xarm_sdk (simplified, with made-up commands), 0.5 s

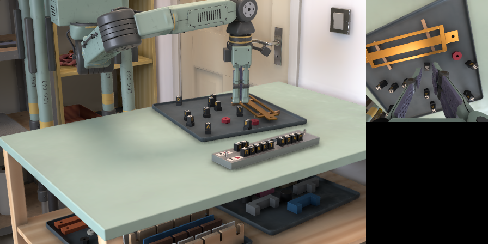R 528 338 68, 0 0 -100, 94 -35 0, 23. Base. Camera 2009 -460 534, -88 37 -31, 39 92 -2
arm.set_servo_cartesian([527.8, 337.7, 67.9, 179.8, 0.2, 69.4])
arm.set_gripper_position(165)
base.move(0.0, 0.0, 0.0)

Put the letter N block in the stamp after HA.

arm.set_servo_cartesian([527.9, 337.9, 51.5, 180.0, 0.2, 69.4])
base.move(0.0, 0.1, 0.0)
